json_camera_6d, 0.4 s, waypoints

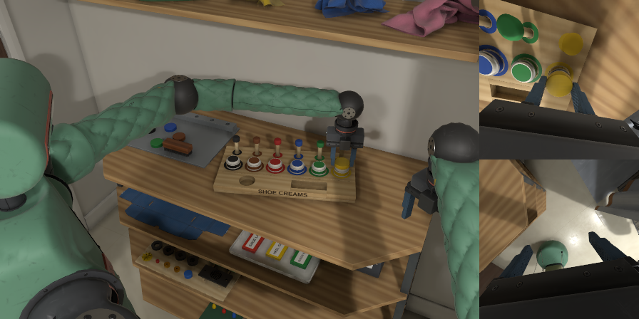R 392 143 922, 5 79 61, 54 49 -68, 110. L 330 7 1445, 5 79 61, 98 6 -17, 48. Camera 1773, -5 -79 -61
{"right": {"position": [0.392, 0.143, 0.922], "rotation": [0.837, -0.365, 0.408, 0.545, 0.487, -0.683], "gripper": 0.110}, "left": {"position": [0.330, 0.007, 1.445], "rotation": [0.173, -0.610, 0.773, 0.983, 0.064, -0.170], "gripper": 0.048}}

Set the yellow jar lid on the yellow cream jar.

{"right": {"position": [0.392, 0.143, 0.922], "rotation": [0.837, -0.365, 0.409, 0.545, 0.488, -0.682], "gripper": 0.110}, "left": {"position": [0.332, 0.011, 1.449], "rotation": [0.172, -0.610, 0.773, 0.984, 0.064, -0.169], "gripper": 0.042}}
